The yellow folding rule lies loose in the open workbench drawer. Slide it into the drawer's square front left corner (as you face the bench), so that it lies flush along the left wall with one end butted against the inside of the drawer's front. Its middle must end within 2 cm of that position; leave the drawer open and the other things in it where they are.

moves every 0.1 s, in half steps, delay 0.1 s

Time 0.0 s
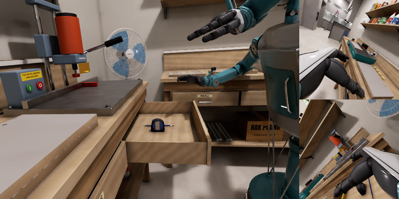C516 R552545497457495410411487543096t515488623i521606624m504606625e659537553 L529495363407537496496499600096t515512623i521394624m504394625e586458326

hold
L494504510499500498500t500494501i500506501m500506500
L486510525499502494500t500489501i500511501m500512500
L474524545501504488500t500489501i500512501m500512500
L467544562501504484500t500488500i500512500m500512500
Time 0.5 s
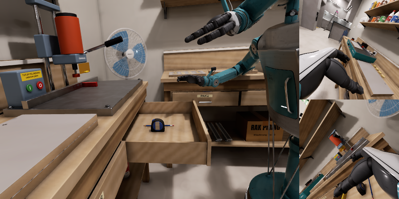C516 R552545497457495410411487543096t515488623i521606624m504606625e659537553 L528496366408539496496500600091t515506624i521401626m504400625e584458329

L463564571500504482500t500488500i500511500m500512500
L462580574498506483500t500488500i500511500m500512500
L465590570499506485500t500498500i500500499m500501500
L466596565501506484500t500490500i500505500m500502500e452540572
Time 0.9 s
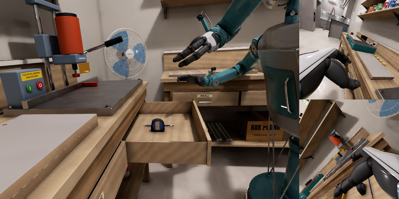C516 R552545497457495410411487543096t515488623i521606624m504606625e659537553 L519512382414551499500501600059t515490624i521417626m504416625e572461344

L469598561501506484500t500499500i500503500m500503500
L472600558500504487500t500496500i500505500m500505500
L472604555500504487500t500498500m500501500
L473606552500506487500t501487498i500508499m500503499
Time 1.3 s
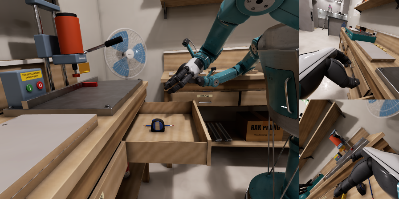C516 R552545497457495410411487543096t515488623i521606624m504606625e659537553 L513532394419559501502501600053t515487625i521419625m504418625e562472359

L474606550500506487500t500499500i500501500m500502500
L473606548499506485500t500495500i500504500m500504500
L472608546501506484500t499506501i500497501m500500501e486586543
L472608542501506484500e492592536
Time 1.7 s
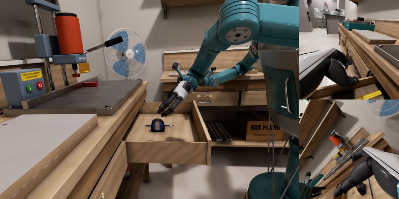C516 R552545497457495410411487543096t515488623i521606624m504606625e659537553 L507558407427569503506502600044t516481624i521424625m504421625e556488372

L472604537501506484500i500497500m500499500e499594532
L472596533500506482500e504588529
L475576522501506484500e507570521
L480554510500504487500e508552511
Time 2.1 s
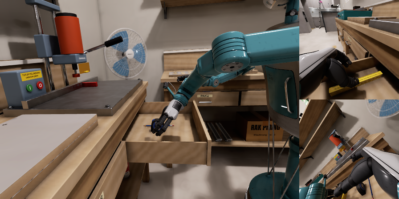C516 R552545497457495410411487543096t515488623i521606624m504606625e659537553 L501580415437578506510501600050t515485625i521421625m504421625e556508380

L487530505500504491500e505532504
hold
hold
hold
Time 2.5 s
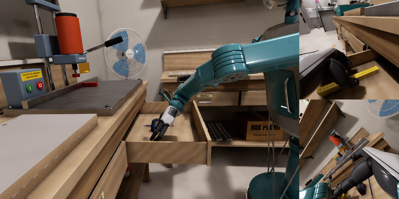C516 R552545497457495410411487543096t515488623i521606624m504606625e659537553 L499586416442581507512500599050t515485625i521421625m504421625e557515382

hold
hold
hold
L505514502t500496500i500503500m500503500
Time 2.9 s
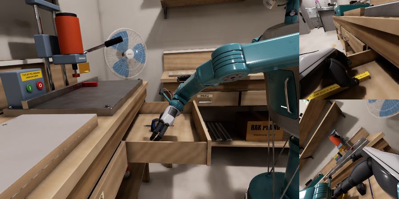C516 R552545497457495410411487543096t515488623i521606624m504606625e659537554 L499586416442581507512500599050t515485625i521421625m504421625e557515381

L511530503i500502500m500501500
L513546504t501487498i500507499m500504499
L512554505500502500500t500498500i500503500m500503500
L509550504t500492499i500505500m500504500
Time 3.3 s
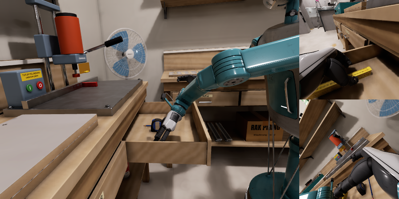C516 R552545497457495410411487543096t515488623i521606624m504606625e659537553 L501594417442581507512500599038t515478624i521425625m504423625e558519383

L505536502t500504500i500500501m500501500
L503518501t500503500e507520501
L500506500
hold
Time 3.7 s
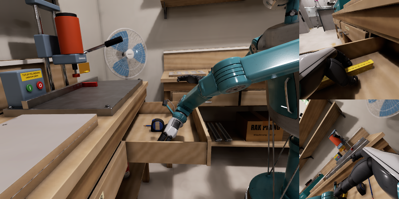C516 R552545497457495410411487543096t515488623i521606624m504606625e659537553 L502600417442581507513500599039t515479624i521426626m504425625e560525385

hold
Lt500498500i500504499m500502500
Lt500495500i500506499m500504500
Li500506500m500504500
Lt500496500m500504500
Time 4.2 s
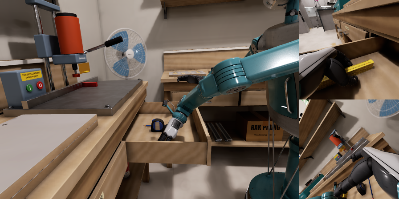C516 R552545497457495410411487543096t515488623i521606624m504606625e659537553 L502600417442581507513500599033t515477624i521430625m504428625e560525385

Lt500497500i500504500m500504500
Lt500497500i500505500m500504500
Lt500497500i500505500m500504500
Lt500496500i500505500m500504500
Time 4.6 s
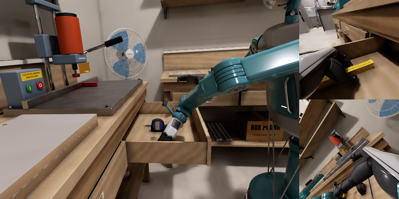C516 R552545497457495410411487543096t515488623i521606624m504606625e659537553 L502600417442581507513500599025t515474624i521436625m504433625e560525385

Lt500496500i500505500m500504500
Lt500496500i500506500m500504500
Lt500496500i500506500m500504500
Lt500501500i500500499m500504500
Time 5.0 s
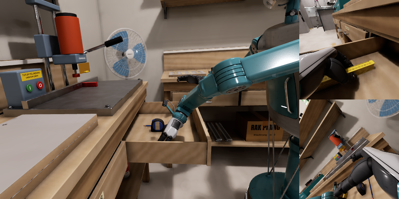C516 R552545497457495410411487543096t515488623i521606624m504606625e659537553 L502600417442581507513500599016t516470624i521441626m504437625e560525385

Li500500499m500504500
Lm500504500
Lm500505500
Lt500494499i500503500m500500499
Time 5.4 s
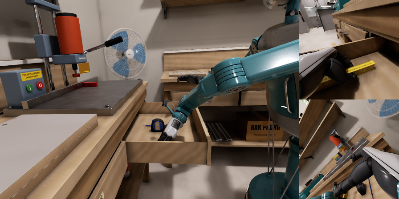C516 R552545497457495410411487543096t515488623i521606624m504606625e659537553 L502600417442581507513500599016t515472624i521441625m504441625e560525385

Lt501486497i499507498m500502499
Lt501479494i499511496m500504498
L502500499i499511495m500506497
L512500494500504500500t501480494i500513495m500507497
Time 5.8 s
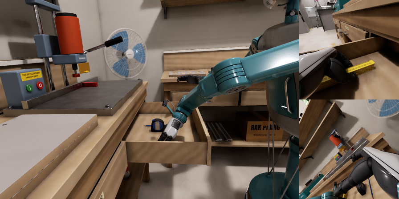C516 R552545497457495410411487543096t515488623i521606624m504606625e659537553 L502600417442581507513500599012t515469624i521442625m504441625e560525385

L526500489500508500500
L530500489500508500500t502480493
L528500492500506500500
L516500496
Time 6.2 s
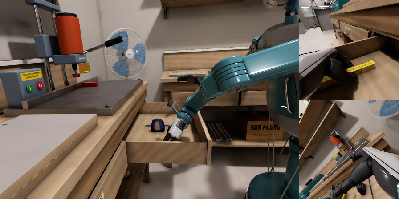C516 R552545497457495410411487543096t515488623i521606624m504606625e659537553 L507600415442581510518500598012t515468624i522442625m504441625e559524380

L505500497
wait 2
Lt501485496i499510497m500506498
L500498500t500495499i499503499m500502499
L500496500t500501500i500499500m500499500
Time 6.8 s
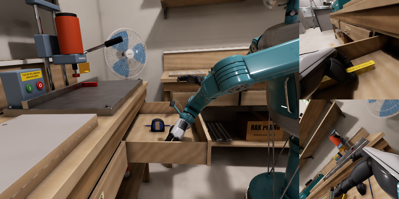C516 R552545497457495410411487543096t515488623i521606624m504606625e659537553 L509600415442581511518500598012t515469624i522442625m504441625e558523379

L500494500499502498500t500501500
L500482500493512495500t500501500i501498500m500498500
L503472501485526492500t500502500i500498500m500497500
L507470505477538487500t500505500i500493500m500493500
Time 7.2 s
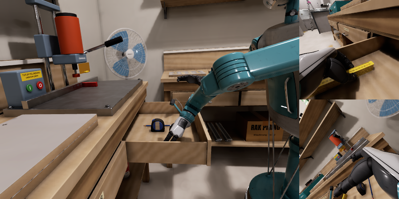C516 R552545497457495410411487543096t515488623i521606624m504606625e659537553 L509597415445583511525503597016t515471625i522439626m504439625e558522378

L510474511474544484500t500510500i499488500m500488500e492474480
L513482516473548483500t500514500i499484500m500486500e495482482
L514490518472548481500t500512500i499486500m500487500e495480491
L513494520471548484500e498488492
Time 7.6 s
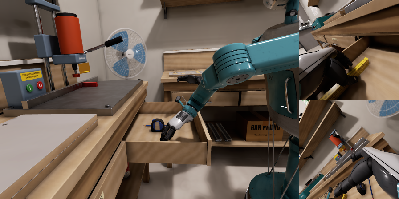C516 R552545497457495410411488543096t515488623i521606624m504606625e659537553 L511593417457590511552515584036t515480625i521428626m504428625e556515374

L514500522471548484500e498492496
L514502522473548483500m500498500e497486499
L512504523473548483500e499494494
L511506521473548483500e500496496
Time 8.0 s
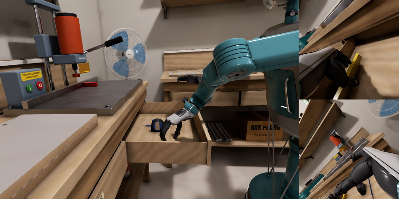C516 R552545497457495410411487543096t515488623i521606624m504606625e659537553 L515593422474596502583521551052t515487625i521420626m504420625e556512373

L511508517472548481500e499490498
L509512513470548482500e499500494
L507518510471548484500e500506491
L506524503473548483500e502514486
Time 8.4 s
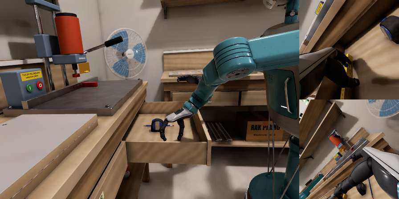C516 R552545497457495410411487543096t515488623i521606624m504606625e659537553 L518595425484598490597517519053t515487625i521420626m504420625e555512373

L503526496473548483500e501512484
L499526485476544483500e501512477
L496520475479538486500e500508470
L498510461487522493500
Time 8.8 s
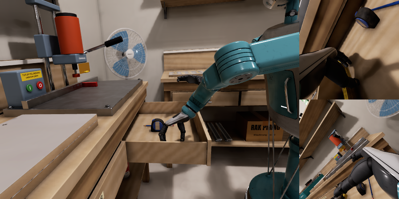C516 R552545497457495410411487543096t515488623i521606624m504606625e659537553 L519601422491596473598503478053t515487625i521420626m504420625e556515369

L502504452496508497500
L504500448
L507498449
L508500460
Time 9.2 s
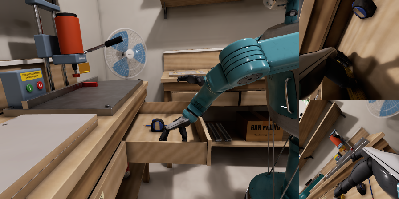C516 R552545497457495410411487543096t515488623i521606624m504606625e659537554 L519601412491595470596500471053t515487625i521420626m504419625e556514360

L508500469
L505500475
L502500478
L501500488
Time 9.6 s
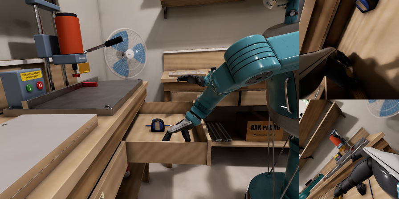C516 R552545497457495410411487543096t515488623i521606624m504606625e659537554 L520601406491595471596500472052t517487625i521420626m504419625e557512354

L500502491
hold
Lt496502499m499502500
L497500495
L500490504t495502499
L502474517498498501500
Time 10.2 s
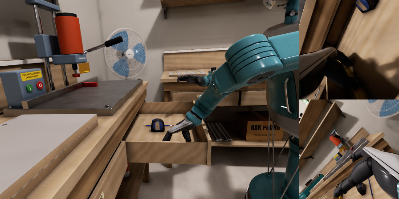C516 R552545497457495410411487543096t515488623i521606624m504606625e659537554 L521601405491595471596500471052t518486624i521420626m505419626e557512353

L508450528499500507500t495502500
L514432531501500515500t500500501
L518426527503500528500t502500501m500499500
L523430522506500537500
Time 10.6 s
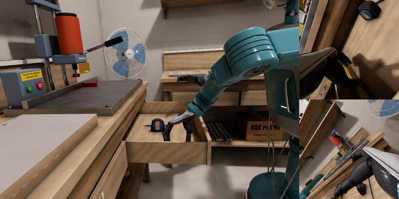C516 R552545497457495410411487543096t515488623i521606624m504606625e659537553 L522591410486595471596506472053t513488624i521420626m504420626e556507355

L527432517507500544500
L529432516505500545500
L533432519504500538500e496482540
L535434520502498530500e496466552
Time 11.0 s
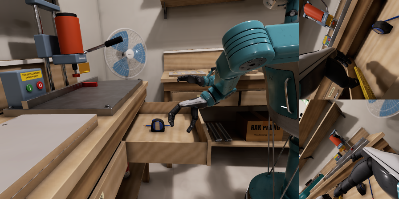C516 R552545497457495410411487543096t515488623i521606624m504606625e659537554 L527576414458587475589535472053t515487625i521420626m504419626e555504358

L529446516501498520500e498466544
L521464509500500509500
L512482505
L504496503
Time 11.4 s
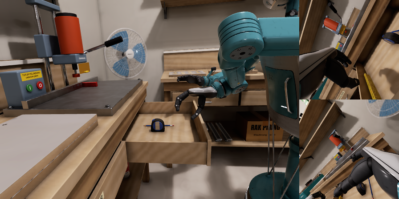C516 R552545497457495410411487543096t515488623i521606624m504606625e659537553 L532564418445580477583549474053t515487625i521420626m504419626e555498366

hold
hold
hold
hold
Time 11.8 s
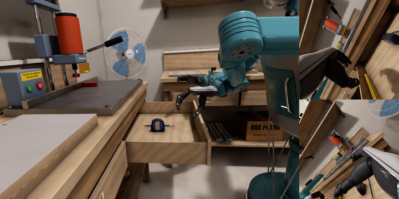C516 R552545497457495410411487543096t515488623i521606624m504606625e659537553 L533563418445580476583549473053t515487625i521420626m504419626e555498366

hold
hold
hold
hold
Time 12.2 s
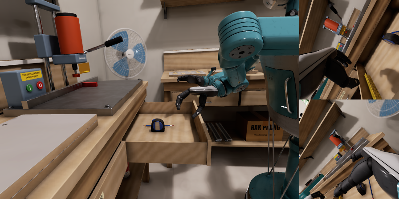C516 R552545497457495410411487543096t515488623i521606624m504606625e659537553 L533563418445580476583549473053t515487625i521420626m504419626e555498366

hold
hold
hold
hold
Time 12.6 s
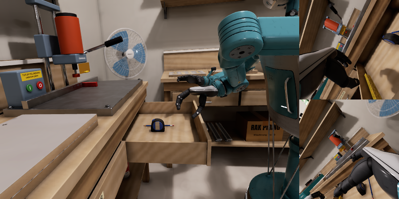C516 R552545497457495410411487543096t515488623i521606624m504606625e659537553 L533563418445580476583549473053t515487625i521420626m504419626e555498366

done
